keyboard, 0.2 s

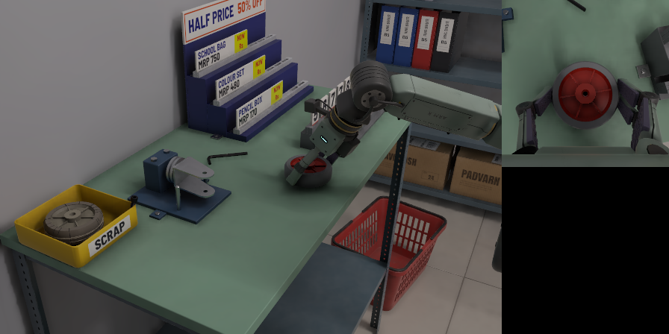R 120 539 971, -38 87 32, 65 0 76, 99. Base. Camera 559, 0 48 88, 100 0 0

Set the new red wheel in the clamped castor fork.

> d2 r9 s2 x11
